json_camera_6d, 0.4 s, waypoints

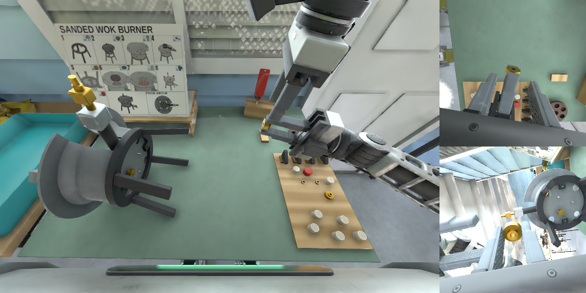R 109 -47 324, -97 -26 3, -13 58 80, 25. L 108 -80 281, -14 59 80, 22 -77 60, 44. Base. Head 0 52. Camera 497, 0 -62 -79
{"right": {"position": [0.109, -0.047, 0.324], "rotation": [0.225, -0.769, 0.598, -0.133, 0.584, 0.801], "gripper": 0.025}, "left": {"position": [0.108, -0.080, 0.281], "rotation": [-0.965, -0.260, 0.022, 0.221, -0.768, 0.602], "gripper": 0.044}, "base": [0.000, 0.000, 0.000], "head": [0.000, 0.908]}

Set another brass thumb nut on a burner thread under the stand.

{"right": {"position": [0.109, -0.047, 0.324], "rotation": [0.225, -0.770, 0.597, -0.130, 0.583, 0.802], "gripper": 0.000}, "left": {"position": [0.101, -0.050, 0.320], "rotation": [-0.965, -0.260, 0.022, 0.220, -0.767, 0.602], "gripper": 0.044}, "base": [0.000, 0.000, 0.000], "head": [0.002, 0.906]}
